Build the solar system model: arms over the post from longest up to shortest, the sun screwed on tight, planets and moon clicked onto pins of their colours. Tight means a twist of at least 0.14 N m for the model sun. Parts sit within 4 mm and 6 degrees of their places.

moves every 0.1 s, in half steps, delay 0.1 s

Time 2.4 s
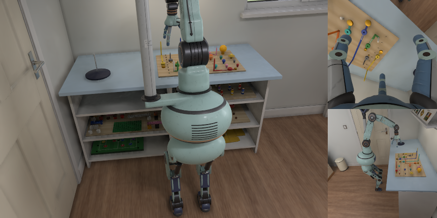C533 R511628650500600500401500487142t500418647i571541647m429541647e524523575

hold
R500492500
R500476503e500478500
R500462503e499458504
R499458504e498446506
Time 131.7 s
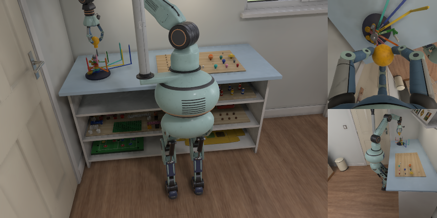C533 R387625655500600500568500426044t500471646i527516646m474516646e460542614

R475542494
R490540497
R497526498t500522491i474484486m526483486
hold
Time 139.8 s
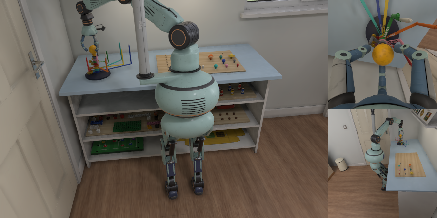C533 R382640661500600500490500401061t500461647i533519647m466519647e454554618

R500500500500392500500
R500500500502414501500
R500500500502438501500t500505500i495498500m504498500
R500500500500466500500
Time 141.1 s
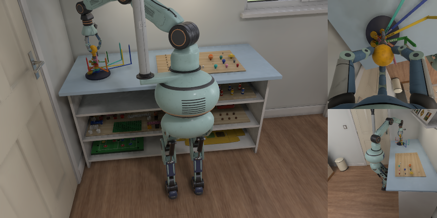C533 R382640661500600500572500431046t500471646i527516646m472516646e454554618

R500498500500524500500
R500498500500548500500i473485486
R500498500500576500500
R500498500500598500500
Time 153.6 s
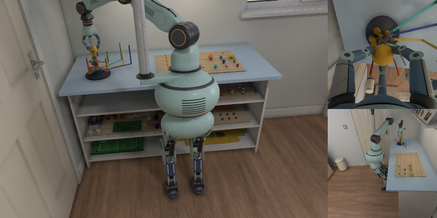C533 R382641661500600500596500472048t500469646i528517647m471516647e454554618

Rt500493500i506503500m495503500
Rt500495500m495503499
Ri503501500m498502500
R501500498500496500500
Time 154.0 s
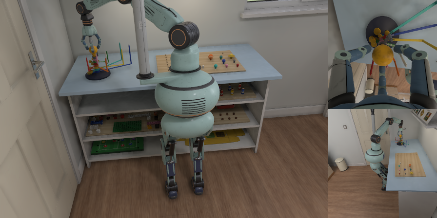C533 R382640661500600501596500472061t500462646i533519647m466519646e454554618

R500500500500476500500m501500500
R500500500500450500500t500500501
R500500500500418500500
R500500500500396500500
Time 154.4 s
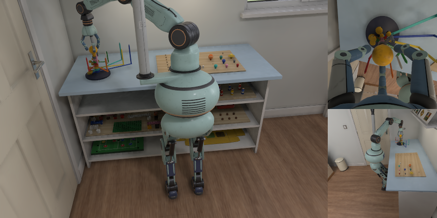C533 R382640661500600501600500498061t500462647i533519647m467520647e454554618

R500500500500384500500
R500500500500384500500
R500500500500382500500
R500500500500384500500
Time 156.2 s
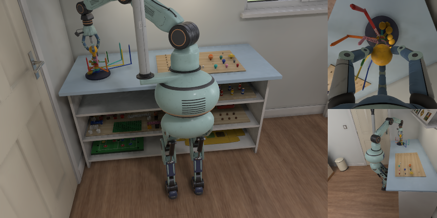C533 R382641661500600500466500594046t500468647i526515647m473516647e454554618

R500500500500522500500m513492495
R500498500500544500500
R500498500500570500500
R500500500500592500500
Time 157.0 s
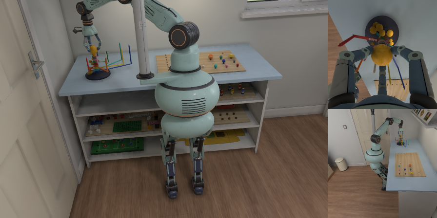C533 R382641661500600500559500581045t500469646i526515646m473516646e454554618

R498498499500602500500
R497500500500600500500
R497498500500582500500i486494495m511489495
R499498502500562500500
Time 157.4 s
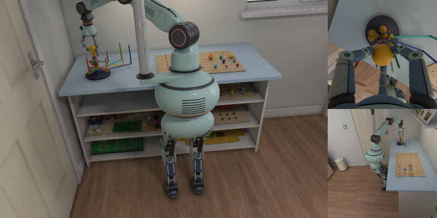C533 R382641661500600500598500520046t500469646i528513646m475519646e454554618

R499498502499548502500i484498495m508484495
R498498499499540502500i483502495m506481495
R497498498500538500500i484506496m505479495
R498498496500538500500i484508496
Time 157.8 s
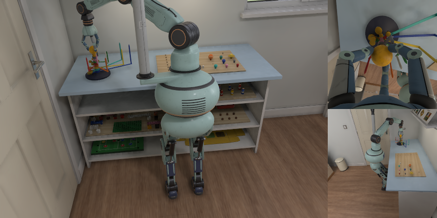C533 R382641661500600500599500487045t500469646i527507645m478524646e454554619

R498498496502524501500
hold
R494498501500504500500i489502497
hold
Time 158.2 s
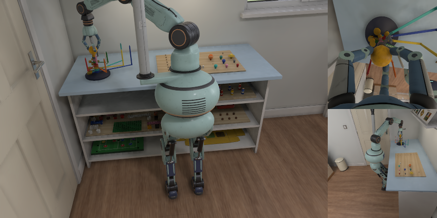C533 R382641661500600500597500474045t500469646i523514645m478524646e454554618

hold
Rt500508498i493500498m506485497
Rt500503499i498500499m502495499
Rt500499500i501500500m499500500
Rt500497500i503501500m497501500
Rt500494500i504502500m495501500
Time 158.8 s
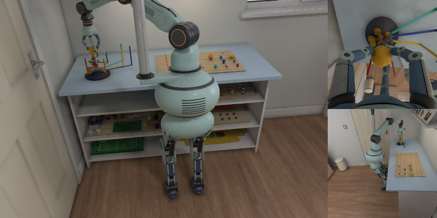C533 R382641661500600500596500473048t500468646i524516645m477527646e454554618

Rt500494500i508504500m493499500
Ri507503501m491493500
Ri506502501m492492500
R500498500m497494500
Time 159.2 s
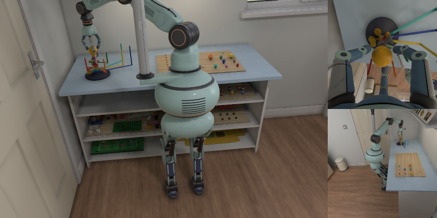C533 R382640661500600500596500473060t500462646i531519646m468524646e454554618

R500482500
R503462500t500506500i495497500m504497500
R514450501t500512500i490494500m510494500
R530454502500496500500t500512500i490494500m510494500
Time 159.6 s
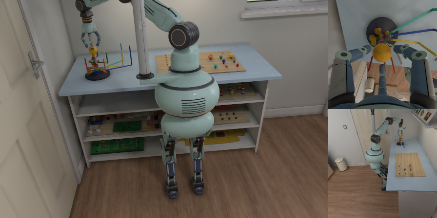C533 R382635661500600500596500473056t500465646i530518646m468519646e455553618

R558474505500490500500t500511500i490494500m510494500
R589498507500482500500t500505500i496497500m505497500
R613514511500476500500t500504500i496497500m504498500
R625518512500472500500t500501500i499499500m501499500
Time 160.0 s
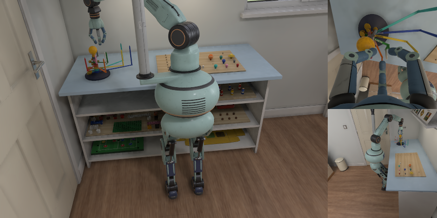C533 R397631662499600500598501482032t500477646i521512647m478513646e464540617

R629518512500468497500t500504499i494497498m505497498
R632520512500464497500t500501500i499499500m502499500
R632522512498462499500t500503499i496498499m504498499
R631520511500460500500t500499501i501501501m500500501
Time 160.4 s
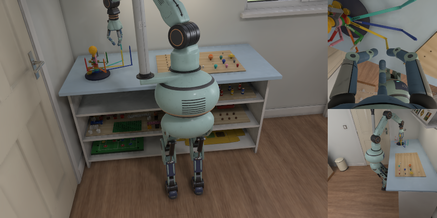C533 R425635665499600500600501508025t500480646i517510646m482511646e480528617

R629520512501458498500
R631520511500456497500i502501501
R629520512500454497500
R631520513501452498500
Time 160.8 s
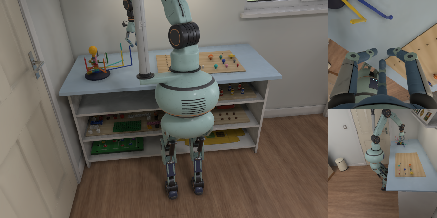C533 R454640668499600500592501538026t500479647i518511647m482511646e494520616

R632520512501450498500
R631520511501450498500
R628518511500450497500
R631520513500448497500
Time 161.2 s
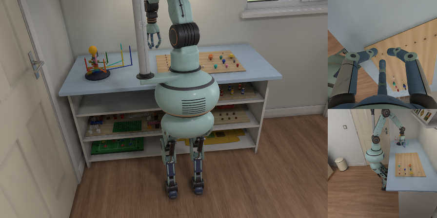C533 R483644670499600500572500569027t500479647i518511647m482511646e506517616

R628520514500448500500
R631520513501448498500
R631520513501448498500
R629520512500448497500
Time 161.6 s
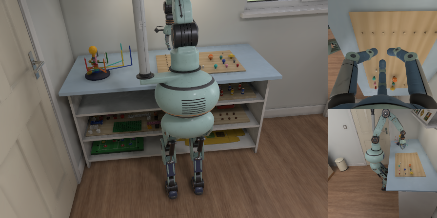C533 R511648673499600500541500591027t500479647i518511647m482511646e516517619

R631520513500450497500
R633520515501450498500
R633520515501452498500
R630520515500452497500
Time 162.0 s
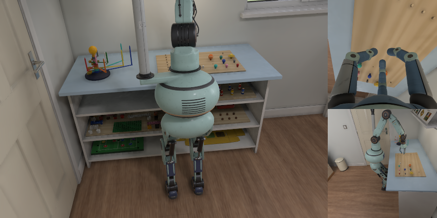C533 R540653675499600500504500600027t500479647i518511647m482511646e527520624

R630520515500454497500
R630520515501456498500
R631520513501458498500
R633522515501460498500
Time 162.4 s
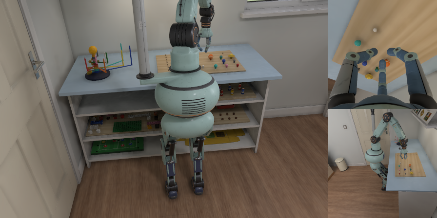C533 R572658678499600500467500594027t500479647i518511647m482511646e545528630

R630522515500462497500
R633520515500464497500
R628518514501470498500
R622520512501474498500
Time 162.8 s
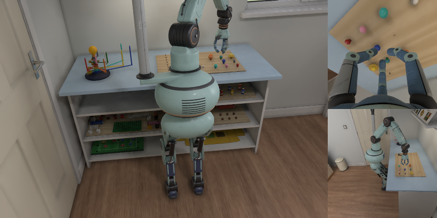C533 R597661681499600500446500584027t500479647i518511647m482511646e557535633

R599518510501478498500
R572516510501486498500
R543518506500492497500
R520522502
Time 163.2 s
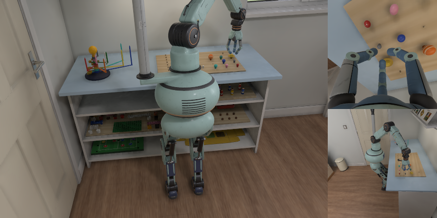C533 R616665683499600500435499576027t500479647i518511647m482511646e569546635

R506514502
hold
hold
hold
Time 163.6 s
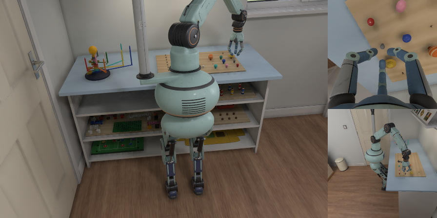C533 R618668683500600500434500575027t500479647i518511647m482511646e571549636

hold
hold
R502502501
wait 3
R500514500
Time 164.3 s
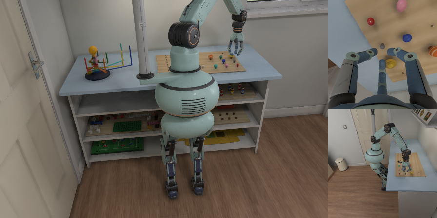C533 R618668683500600500434500575027t500479647i518511647m482511646e571549636

R499530502
R499544502
R500550500
R500542500
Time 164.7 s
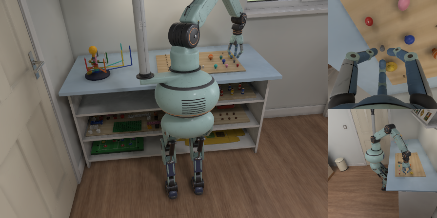C533 R618674683500600500434500575027t500479647i518511647m482511646e572552637

R500528500
R500514500
hold
hold
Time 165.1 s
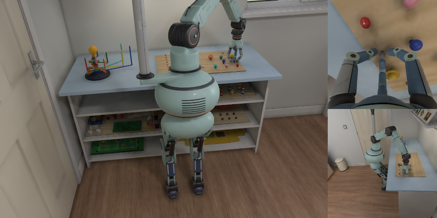C533 R618680683500600500434500575027t500479647i518511647m482511646e574557639

Rt500506500i495497500m504498500
hold
Rt500506500i495497500m504497500
Rt500506500i495497500m504497500
Rt500506500i495497500m504497500
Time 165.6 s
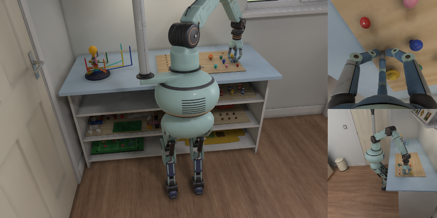C533 R618680683500600500434500575017t500484647i514508647m485509646e574557639

Rt500501499i499499499m504498500
Rt500502499i498498499m501500500
Rt500511495i488493493m510494494
Rt500518491i479488487m519489488
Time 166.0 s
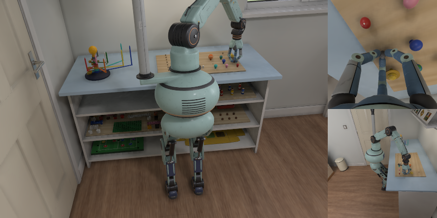C533 R618680683500600500434500575012t500486647i513507647m488507647e574557639

Ri479488487m519489488
hold
Ri481487487m518490488
hold
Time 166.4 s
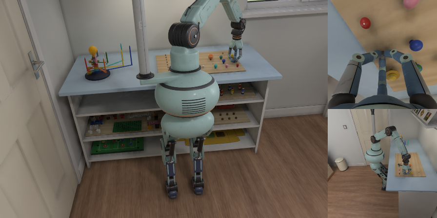C533 R618680683500600500434500575009t500488647i511507647m488506646e574557639

hold
R500486500
R499470502
R493454500
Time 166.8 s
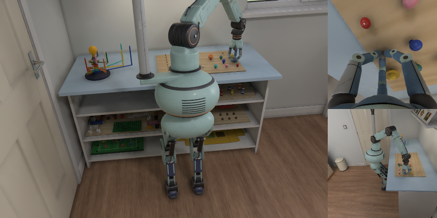C533 R618678683500600500434500575009t500488647i511507647m489506646e573554638

R480448498
R452456498
R426470496
R408478495
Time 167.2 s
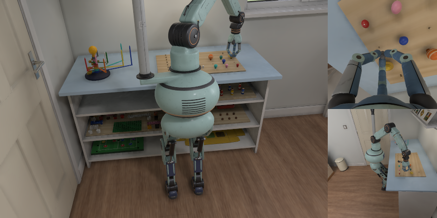C533 R613669683500600500434500575009t500488647i511507647m489506646e569547636

R396482494
R393484494
R396484494
R396484494t500517490i480486486m519490487
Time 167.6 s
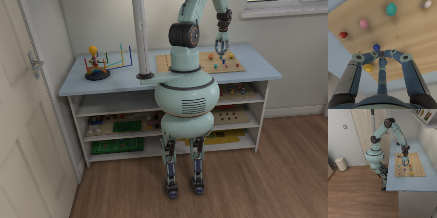C533 R588665681501600500434501575009t500488647i511507647m489506646e553535635

R396484494
R396484494t500516491i481487487m518490488
R396484494t500518490i479485485m520489486
R395484495500498503500t500517491i480486486m519489487
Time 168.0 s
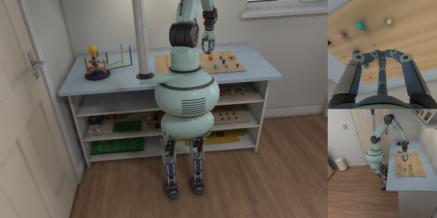C533 R565661680501600500434501575009t500488647i511507647m489506646e540528632

R396484494t500519490i478485484m521488486
R396484494t500521488i475483481m524487483
R398484495t500522487i474483480m525486482
R396484494
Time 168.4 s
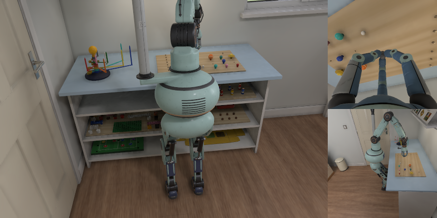C533 R545658679500600500434500575009t500489647i511507647m489506646e532524629

R393484494
R393484494
R396484494
R398484495
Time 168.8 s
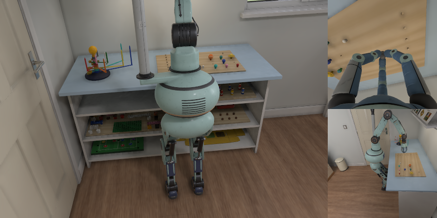C533 R519654677500600500434500575009t500489647i511507647m489506646e519521625

R396484494500498500500
R393484494
R396484494
R398484495
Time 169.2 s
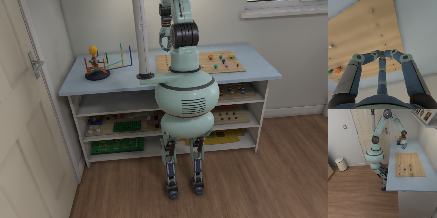C533 R499651676501600501433500574009t500489647i511507647m489506646e511520623

R395484495t500519489i478484483m522488485
R394484493t500521488i476483482m523487483
R394484493t500522487i475482480m525486482
R395484495499498502500
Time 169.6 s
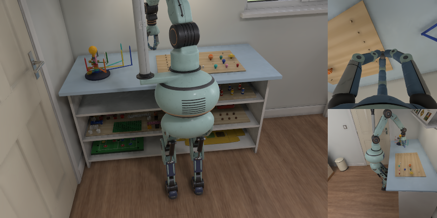C533 R476647675501600500433500574009t500489647i511507647m489506646e503521621

R398484495
R395484495t500519489i477484483m522488485
R393484494t500521488i476483482m523487483
R393484494t500519489i478484484m521488485
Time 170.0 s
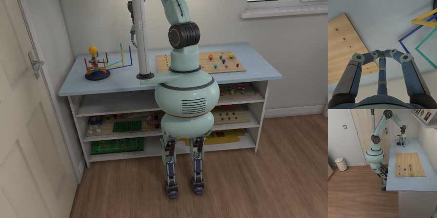C533 R453644673501600500433501574009t500488647i511507647m489506646e493524621

R396484494t500516492i482486488m517490489
R396484494t500518490i479485485m520489487
R396484494t500520488i477484482m522487484
R396484494t500519489i478485484m521488486
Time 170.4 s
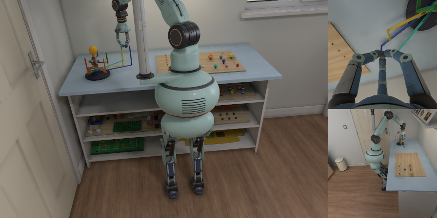C533 R430640672501600500433501574009t500488647i511507647m489506646e482529621

R396484494t500520488i477484482m522487484
R396486494t500522487i475483480m524486482
R396486494
R398484495500498503500
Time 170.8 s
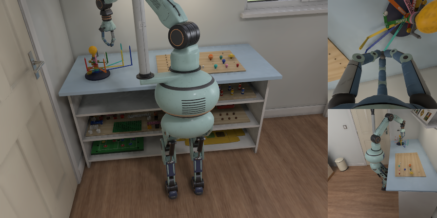C533 R407637670501600500433501574009t500488647i511507647m489506646e470539621

R406486496
R428490497
R452492498
R477496498t500519489i478484484m522488485
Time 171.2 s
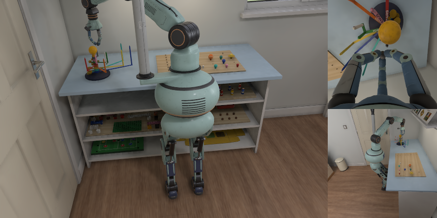C533 R388634669500600500432500573009t500489647i511507647m489506646e458552621

Rt500516492i482486488m517490489
hold
Rt500516491i482486487
R502502501
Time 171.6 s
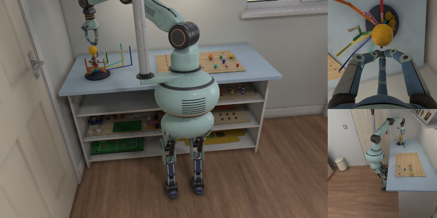C533 R385634669500600500432500573009t500488647i511506647m489506646e456555621

R503514502
R505526504
R503530502
R503528500
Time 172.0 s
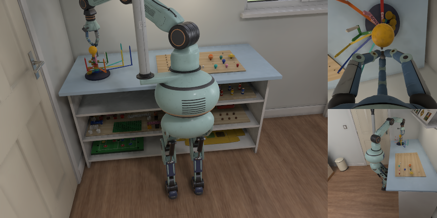C533 R385636669500600500432500573009t500488647i511506647m489506646e456555622

R502522501497500500500
R502518501494500501500
R502514504493500503500
R501510506492500504500
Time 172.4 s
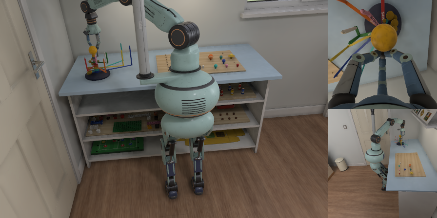C533 R386642669499600498432501573009t500488647i511506647m489506646e456557623

R500512503493500503500t500517491i480486486m518489488
R500516503t500519489i478485484m521488486
Rt500521487i476484481m523487483
Rt500522487i475483481m524486483
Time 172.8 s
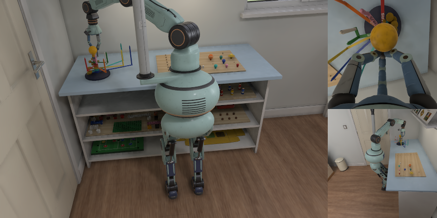C533 R386643670497600494432503573009t500488647i511506646m489506646e456559625

hold
hold
R500504500
R500498500502500497500
R500496497508500496500
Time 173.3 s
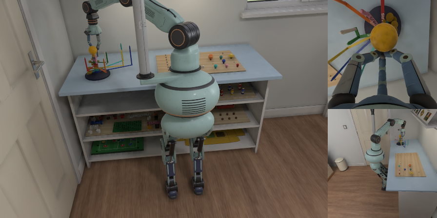C533 R386642670498600494432503573009t500488647i511506646m489506646e456559625

R499494494512500497500
R498492496t501520489i477485483m521488485
R498490499t501516492i482487488m517490489
Rt501517490i481486486m518489488
